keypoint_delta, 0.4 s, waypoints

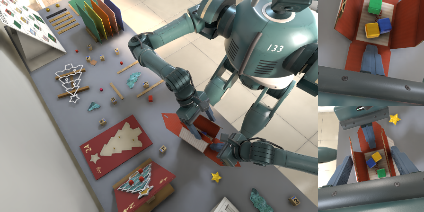R 119 697 318, 45 80 -39, -65 0 -76, 77. L 162 799 281, -49 78 38, 63 1 78, 0. Base. Camera 816, -5 86 51, 100 6 0

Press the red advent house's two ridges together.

R502502501467500461534501541 L500508500506501504500502497 B500500500
